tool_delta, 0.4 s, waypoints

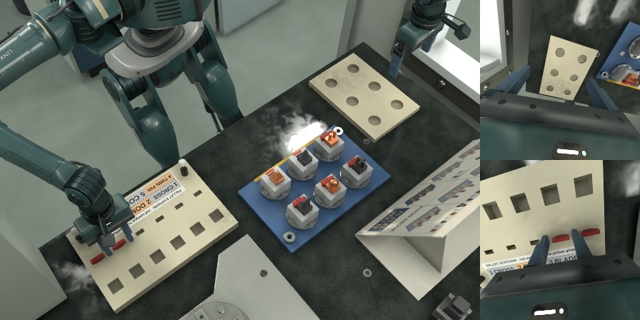R -295 1045 443, 10 99 -14, -79 -1 -61, 44. L 385 901 845, 0 100 0, -76 0 -65, 110. Base. Camera 1085, -2 85 53, 100 2 0

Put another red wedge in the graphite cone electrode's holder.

R500500499499499500462 L500500500500500500500 B500500500
